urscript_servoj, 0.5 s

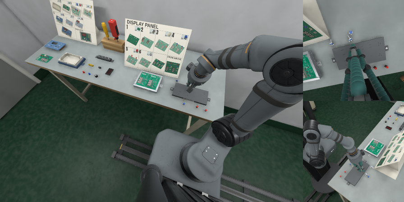R joints 26 -67 4 132 -36 35 25, 485 92 58, 35 1 -94, 46 -87 16, 19. Torso joints 620. Base. Camera 1 190 635, 44 16 -88, 33 -94 0
servoj([0.4554, -1.1768, 0.0749, 2.3121, -0.6201, 0.6117, 0.4319])
rq_move(218)
set_torso([0.620])
set_base([0.000, 0.000, 0.0000])

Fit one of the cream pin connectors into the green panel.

servoj([0.3136, -1.2082, -0.0429, 2.3516, -0.6805, 0.5247, 1.1906])
rq_move(226)
